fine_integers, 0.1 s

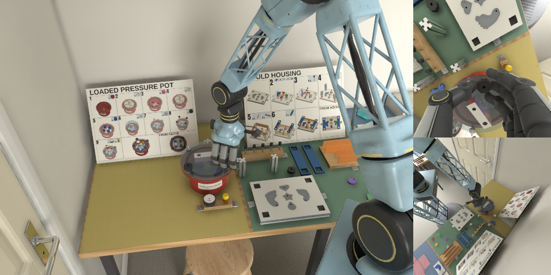R 574 -241 140, -1 1 -100, -14 99 1, 25, tips 0 -21 176, 30 16 177, 0 27 178, -30 17 177. Camera 137 536 974, 43 -64 -64, -85 -53 -4
57402,-24091,13998,2186,-31288,-111,2522,0,-2138,17576,3034,1626,17719,0,2715,17826,-3034,1678,17699

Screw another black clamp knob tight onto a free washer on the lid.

57248,-24022,14033,-5362,-30880,52,908,0,93,16534,3034,805,17392,0,911,17326,-3034,846,17367
